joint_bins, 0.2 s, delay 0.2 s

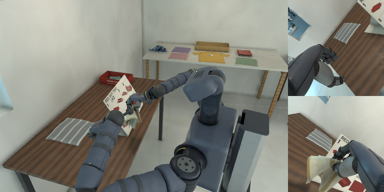R joints 104 59 -96 133 45 -68 75, 519 -164 1019, 34 6 -94, 92 16 35, 6, tips 13 40 122, 21 60 125, 5 62 125, -13 58 122, -28 60 109. L joints 98 55 -74 128 70 -83 60, 481 155 1055, 10 -2 -99, -97 23 -11, 52, tips 15 -13 124, 21 -80 125, 4 -80 126, -13 -81 122, -27 -83 110. Torso joints 620. Base. Camera -38 697 1703, 42 -76 -50, -88 -47 -1

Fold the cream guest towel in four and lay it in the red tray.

128 128 128 128 128 128 128 0 128 128 128 128 128 128 128 128 128 128 128 128 128 128 128 128 128 128 128 128 128 128 139 128 128 128 128 128 128 128 128 128 128 128 128 128 128 128 128 128 128 108
